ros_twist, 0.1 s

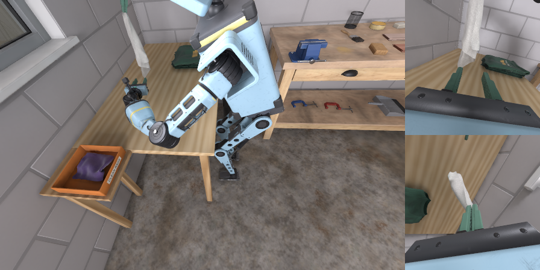R 594 -174 1251, 37 1 -93, 71 65 29, 1. L 553 7 951, 15 -99 -4, -99 -15 -1, 45. Base. Camera 49 820 1481, 14 -62 -77, -99 -12 -8

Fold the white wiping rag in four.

right_twist: {linear: {x: 0.003, y: 0.003, z: 0.002}, angular: {x: -0.07, y: -0.02, z: 0.19}}
right_gripper: {position: 0.000}
left_twist: {linear: {x: 0.000, y: 0.000, z: 0.000}, angular: {x: 0.00, y: 0.00, z: 0.00}}
left_gripper: {position: 0.045}
cmd_vel: {linear: {x: 0.000, y: 0.000}, angular: {z: 0.00}}
